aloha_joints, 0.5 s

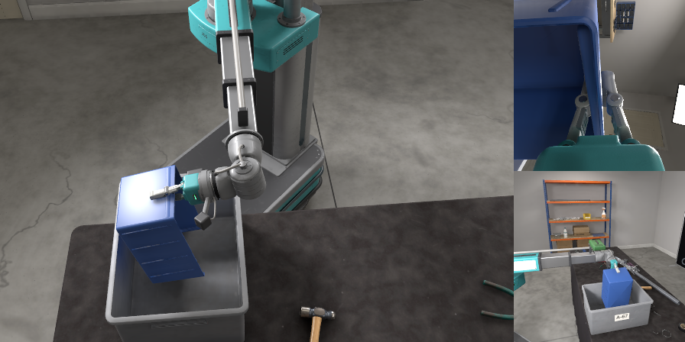R joints -45 164 141 -79 -89 0, 743 422 340, 70 -69 -19, 13 -14 98, 3. Torso joints 618. Camera 1157 1052 1237, -50 -43 -75, -65 76 0
[-0.785, 0.164, 0.141, -1.380, -1.561, 0.001, 0.04, 0.618]

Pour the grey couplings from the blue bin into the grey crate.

[-0.786, 0.164, 0.141, -1.405, -1.563, 0.002, 0.01, 0.574]
